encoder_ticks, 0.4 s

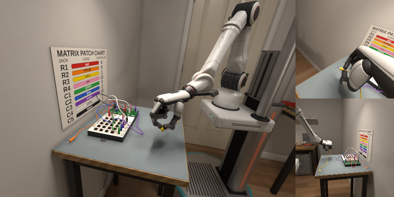R joints -41 13 134 34 -30 10, 523 380 109, 24 34 -91, 93 19 32, 0, tips 25 52 154, 26 76 156, 9 64 89, -15 62 79, -31 59 72. Torso joints 516. Base. Camera 587 861 413, 0 -94 -34, -100 -3 9
1583,2195,3570,2436,1706,2156,0,25,52,154,26,76,156,9,64,89,-15,62,79,-31,59,72,516,0,0,2048

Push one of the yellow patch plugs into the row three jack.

1678,2165,3565,2235,1677,2092,0,29,76,141,32,54,141,9,64,89,-15,62,79,-31,60,72,516,0,0,2048
